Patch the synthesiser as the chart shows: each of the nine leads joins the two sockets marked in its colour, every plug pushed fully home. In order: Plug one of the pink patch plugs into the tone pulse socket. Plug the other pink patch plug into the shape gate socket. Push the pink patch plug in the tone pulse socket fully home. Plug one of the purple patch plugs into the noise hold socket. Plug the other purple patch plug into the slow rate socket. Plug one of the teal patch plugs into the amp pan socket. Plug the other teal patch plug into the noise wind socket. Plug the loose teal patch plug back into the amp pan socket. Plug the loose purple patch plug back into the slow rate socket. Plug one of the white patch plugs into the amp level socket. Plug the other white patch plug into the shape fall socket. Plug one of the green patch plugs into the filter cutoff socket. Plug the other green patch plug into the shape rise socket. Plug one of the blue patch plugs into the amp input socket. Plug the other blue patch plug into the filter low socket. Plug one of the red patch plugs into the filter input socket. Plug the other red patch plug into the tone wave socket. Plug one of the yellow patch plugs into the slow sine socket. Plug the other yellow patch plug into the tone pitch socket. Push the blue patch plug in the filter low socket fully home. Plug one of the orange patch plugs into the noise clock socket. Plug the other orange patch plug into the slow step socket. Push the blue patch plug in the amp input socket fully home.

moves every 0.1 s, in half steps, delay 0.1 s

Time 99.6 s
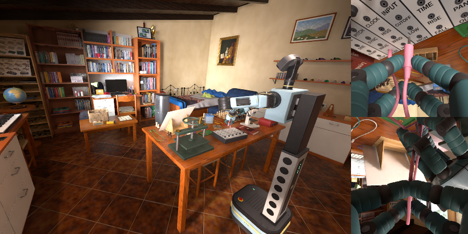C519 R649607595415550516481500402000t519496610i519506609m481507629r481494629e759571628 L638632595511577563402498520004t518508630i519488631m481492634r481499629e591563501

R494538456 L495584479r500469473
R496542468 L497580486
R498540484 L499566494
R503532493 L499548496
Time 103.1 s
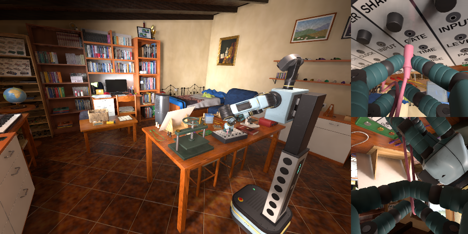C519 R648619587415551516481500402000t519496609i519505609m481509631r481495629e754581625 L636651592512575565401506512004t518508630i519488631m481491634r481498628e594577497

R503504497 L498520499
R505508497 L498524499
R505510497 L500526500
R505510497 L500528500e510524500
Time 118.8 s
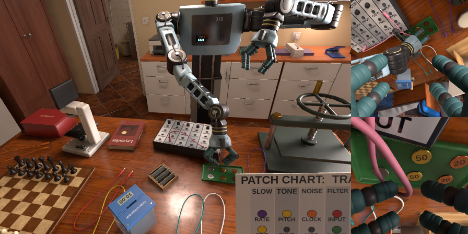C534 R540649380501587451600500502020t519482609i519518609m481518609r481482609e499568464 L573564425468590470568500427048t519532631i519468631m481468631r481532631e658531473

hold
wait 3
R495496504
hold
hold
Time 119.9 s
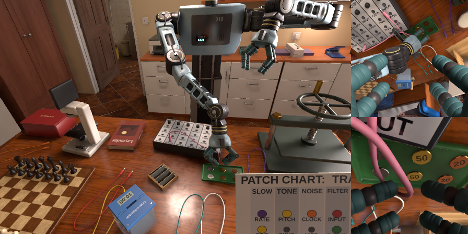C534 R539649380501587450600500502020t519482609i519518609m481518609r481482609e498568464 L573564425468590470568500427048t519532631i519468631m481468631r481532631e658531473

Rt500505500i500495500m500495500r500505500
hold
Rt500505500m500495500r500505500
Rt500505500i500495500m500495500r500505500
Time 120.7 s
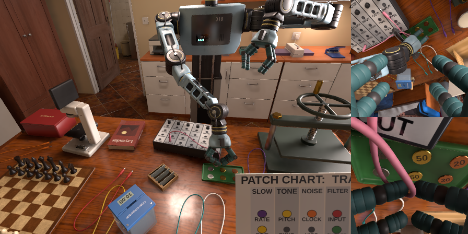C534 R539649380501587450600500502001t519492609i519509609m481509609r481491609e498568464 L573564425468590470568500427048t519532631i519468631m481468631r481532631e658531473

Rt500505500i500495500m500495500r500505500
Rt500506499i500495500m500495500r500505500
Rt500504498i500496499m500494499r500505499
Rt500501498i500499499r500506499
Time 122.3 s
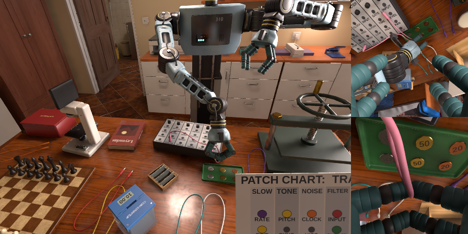C534 R538641380501587450600500502000t519497609i519506609m481504610r481495609e490564461 L573564425468590470568500427048t519532631i519468631m481468631r481532631e658531473

R498498503
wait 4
R499500502
hold
hold
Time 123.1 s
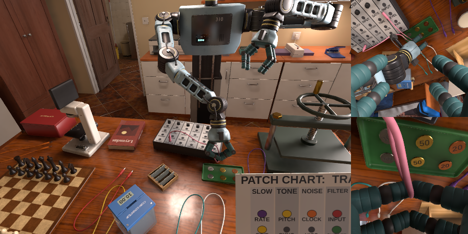C534 R538641380501587450600500502000t519497609i519506609m481504610r481495609e490564461 L573564425468590470568500427048t519532631i519468631m481468631r481532631e658531473

hold
hold
R491472506
R484448511
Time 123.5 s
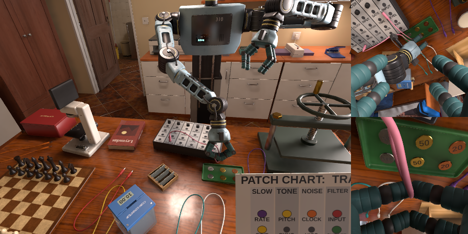C534 R538641380501587450600500502000t519497609i519506609m481504610r481495609e490564461 L573564425468590470568500427048t519532631i519468631m481468631r481532631e658531473

R478428517
R475424517
R475422517
R478420517
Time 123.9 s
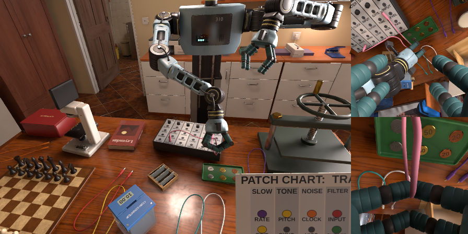C534 R535630382501586450600500502000t519497609i519506609m481504610r481495609e481560459 L573564425468590470568500427048t519532631i519468631m481468631r481532631e658531473

R477416519500494500500e447456495
R476412520502488501500
R473408521502482501500
R473406521502480501500
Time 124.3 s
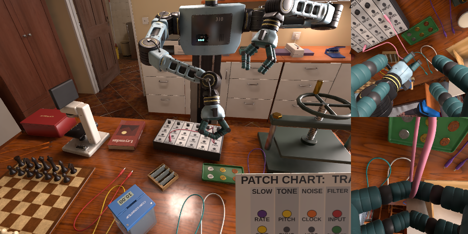C534 R531616385503586450600500506000t519497609i519506609m481504610r481495609e471553458 L573564425468590470568500427048t519532631i519468631m481468631r481532631e658531473

R475402522502478501500
R475404522502478501500
R478418520502480501500
R482436514500484500500
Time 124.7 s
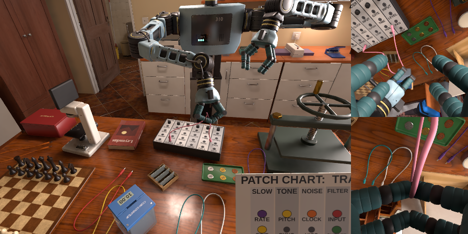C534 R527601388509587451598500518000t519497609i519506609m481504610r481495609e461546460 L573564425468590470568500427048t519532631i519468631m481468631r481532631e658531473

R489460510
R494480506
hold
hold
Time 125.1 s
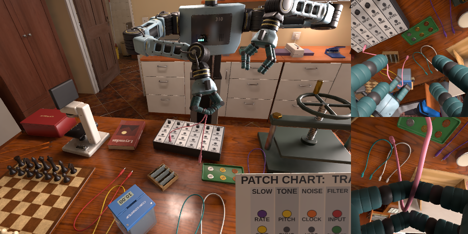C534 R525594390512586451597500524000t519497609i519506609m481504610r481495609e457543461 L573564425468590470568500427048t519532631i519468631m481468631r481532631e658531473

hold
hold
hold
hold
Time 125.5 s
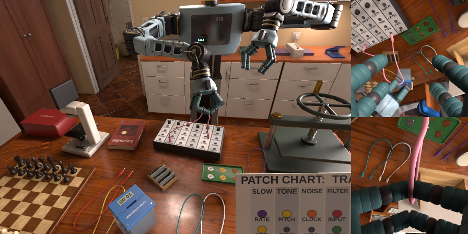C534 R526594390512587451597500524000t519497609i519506609m481504610r481495609e457542461 L573564425468590470568500427048t519532631i519468631m481468631r481532631e658531473

hold
hold
hold
hold
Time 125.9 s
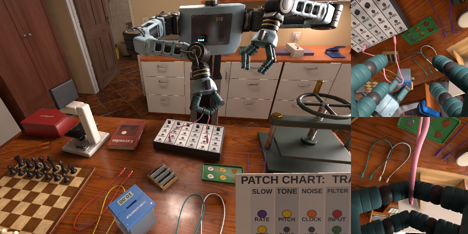C534 R526594390512587451597500524000t519497609i519506609m481504610r481495609e457542461 L573564425468590470568500427048t519532631i519468631m481468631r481532631e658531473

hold
hold
hold
hold
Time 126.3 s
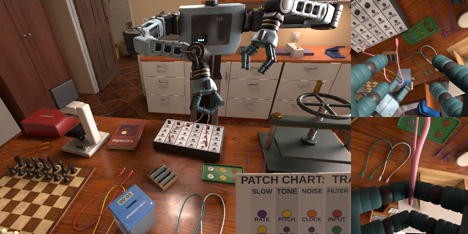C534 R526594390512587451597500524000t519497609i519506609m481504610r481495609e457542461 L573564425468590470568500427048t519532631i519468631m481468631r481532631e658531473

hold
hold
hold
hold
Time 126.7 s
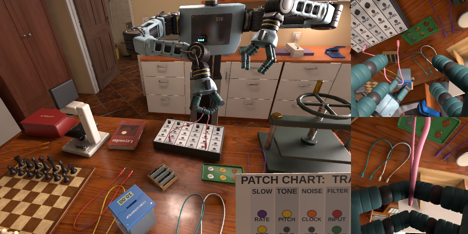C534 R526594390512587451597500524000t519497609i519506609m481504610r481495609e457542461 L573564425468590470568500427048t519532631i519468631m481468631r481532631e658531473

hold
hold
hold
hold
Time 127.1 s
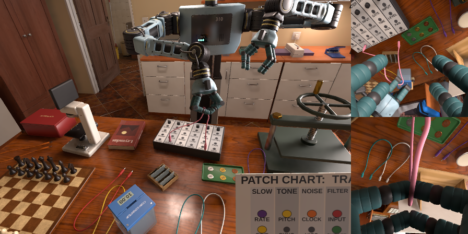C534 R526594390512587451597500524000t519497609i519506609m481504610r481495609e457542461 L573564425468590470568500427048t519532631i519468631m481468631r481532631e658531473

hold
hold
hold
hold
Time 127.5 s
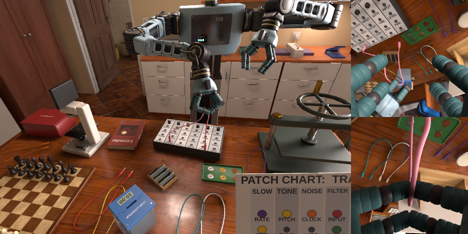C534 R526594390512587451597500524000t519497609i519506609m481504610r481495609e457542461 L573564425468590470568500427048t519532631i519468631m481468631r481532631e658531473

hold
hold
hold
hold
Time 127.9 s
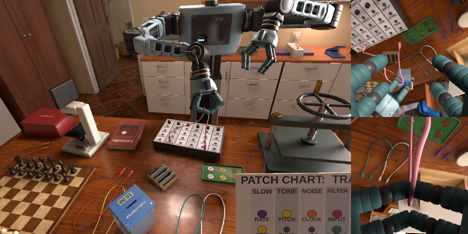C534 R526594390512587451597500524000t519497609i519506609m481504610r481495609e457542461 L573564425468590470568500427048t519532631i519468631m481468631r481532631e658531473

hold
hold
hold
B494494493
B483484482
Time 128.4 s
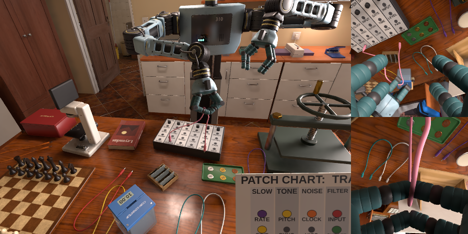C534 R526594390512587451597500524000t519497609i519506609m481504610r481495609e457542461 L573564425468590470568500427048t519532631i519468631m481468631r481532631e658531473

B473476472
B471474469
B476478474
B487488486
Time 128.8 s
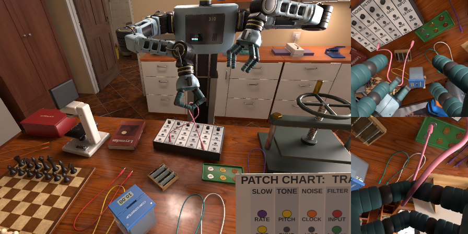C534 R507594402508586450599500517000t519497609i519506609m481504610r481495609e443542478 L557564433466590472563500422048t519532631i519468631m481468631r481532631e645531475

hold
R518506486503498502500
hold
R494496506500500500500
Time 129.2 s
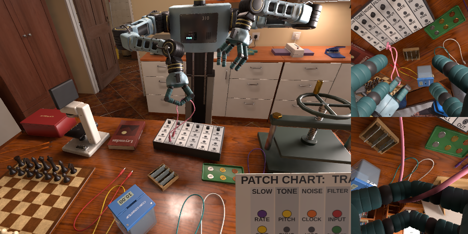C534 R502595405507587451599500515000t519497609i519506609m481504610r481495609e441543483 L552565436465590473561500421048t519532631i519468631m481468631r481532631e641531477

hold
hold
hold
hold
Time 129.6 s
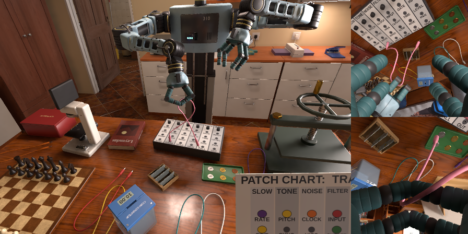C534 R501594406507587451599500515000t519497609i519506609m481504610r481495609e440542484 L551564437465590473561500421048t519532631i519468631m481468631r481532631e641531477

hold
hold
hold
hold
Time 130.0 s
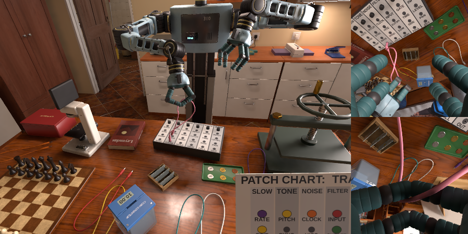C534 R502594405507587451599500515000t519497609i519506609m481504610r481495609e440542483 L552565436465590473561500421048t519532631i519468631m481468631r481532631e641531477

hold
hold
R511486521497486498500 L478532501496502507500
R520472540495470497500 L457564501491502511500
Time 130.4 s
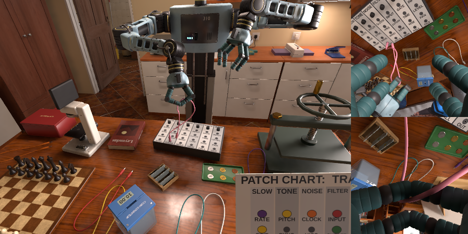C534 R502594406507587451599500515000t519497609i519506609m481504610r481495609e440542483 L552564436465590473561500421048t519532631i519468631m481468631r481532631e641531477

R527460555492458497500 L438590502488504516500
R528458557492454497500 L432598503486504519500
R530458558492454497500 L432600500486504519500
R529460556493454496500 L433600501486504519500
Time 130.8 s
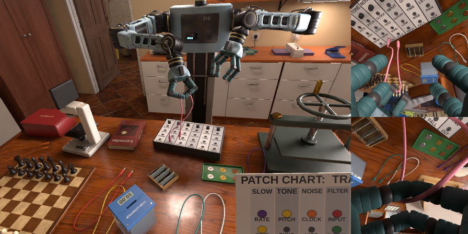C534 R506589413518585450594500534000t519497609i519506609m481504610r481495609e435541487 L544577435459586469560500420048t519532631i519468631m481468631r481532631e639536475

R526466549493460496500 L439600500487502518500e474550481
R521474539495468497500 L443604497488502516500
R513482525 L453608492
R506490513 L461612487
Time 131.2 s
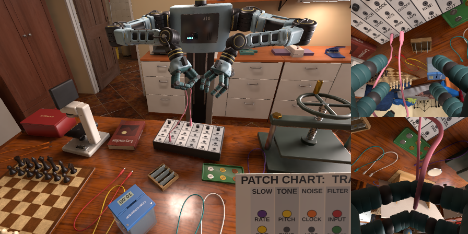C534 R511583421531582452584501555000t519497609i519506609m481504610r481495609e430540490 L533594434450579464559500419048t519532631i519468631m481468631r481532631e635545471

L469614485
L472610485e458552488
L475596487e463546491
L480574490e469534493
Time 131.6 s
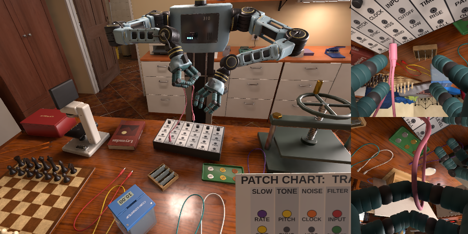C534 R511582422533582453582500558000t519497609i519506609m481504610r481495609e430540491 L527613431448577463558500419048t519532631i519468631m481468631r481532631e628555469

L489546495
hold
hold
hold
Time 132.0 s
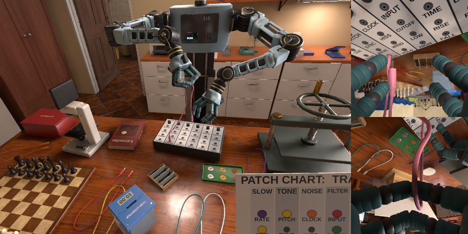C534 R511582422533582453582500558000t519497609i519506609m481504610r481495609e430540491 L524622430448577462558500419048t519532631i519468631m481468631r481532631e625559468

hold
hold
hold
R501500503
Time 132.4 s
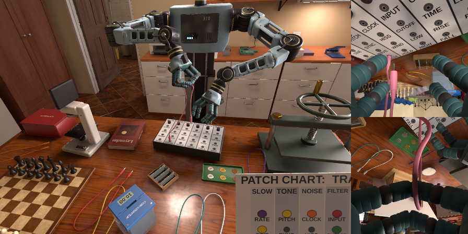C534 R511582422533582453582500558000t519497609i519506609m481504610r481495609e430540491 L524622430448577462558500419048t519532631i519468631m481468631r481532631e624559468

hold
R503500502
hold
R501498503
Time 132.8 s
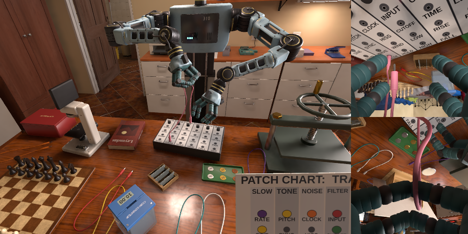C534 R512582422533582453582500558000t519497609i519506609m481504610r481495609e430540491 L524622430448577462558500419048t519532631i519468631m481468631r481532631e624559468

hold
hold
hold
hold
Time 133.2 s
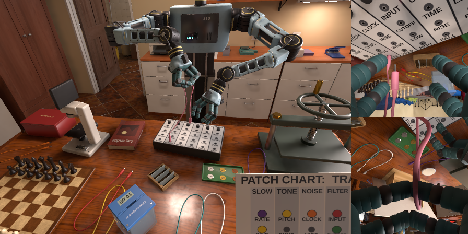C534 R512582422533582453582500558000t519497609i519506609m481504610r481495609e430540491 L524622430448577462558500419048t519532631i519468631m481468631r481532631e624559468

hold
hold
hold
hold
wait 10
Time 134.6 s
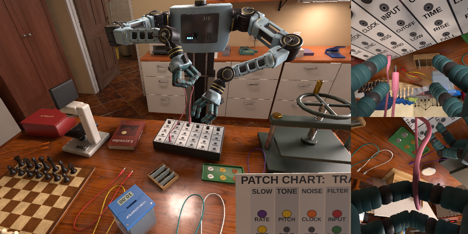C534 R512582422533582453582500558000t519497609i519506609m481504610r481495609e430540491 L524622430448577462558500419048t519532631i519468631m481468631r481532631e624559468

hold
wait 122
L482488510502500504500t500495500i500505500m500505500r500495500
L465476514506500506500t500490500i500510500r500490500
L454476507t500495500i500505500m500505500r500495500
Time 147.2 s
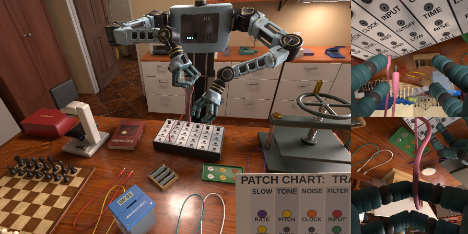C534 R512582422533582453582500558000t519497609i519506609m481504610r481495609e430540491 L524622430448577463558500419046t519531631i519469631m481469631r481531631e624559468

L450482493502500504500t500495500i500505500m500506500r500495500
L451490481t500497500i500503500m500506500r500496500
L453494473t500496499i500506499m500506499r500493499e453498478
L461496476t500487496i500519494m500518494r500481494
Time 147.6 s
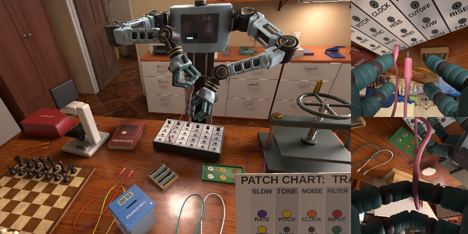C534 R512582422533582453582500558000t519497609i519506609m481504610r481495609e430540491 L516619429446576464558504419031t519523631i519476631m481475631r481524631e618560465

L469498481t500499500i500501500m500501500r500499500
L483498489t500503501r500504501
hold
hold
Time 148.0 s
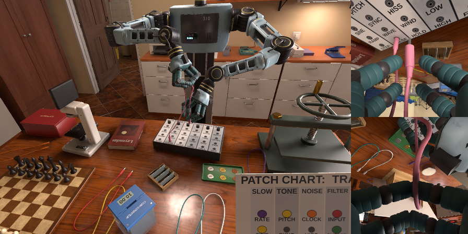C534 R511582422533582453582500558000t519497609i519506609m481504610r481495609e430540491 L510619425446576464558504419020t519519630i519483630m481482630r481517630e612560463

hold
hold
hold
hold
L502500501
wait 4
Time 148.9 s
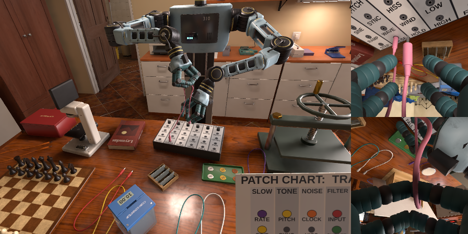C534 R512582422533582453582500558000t519497609i519506609m481504610r481495609e430540491 L510619425446576464558504419027t519522631i519479631m481478631r481521631e612560463

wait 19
Ri500480480 L500500504t500496500i500504500m500505500r500496500
Rr500520479 L499502506
Lt500496500i500504500m500505500r500496500
Rt500513488i500480481m500480479 Lt500496500i500504500m500505500r500496500
Rr500519480 Lt500496500i500504500m500505500r500496500
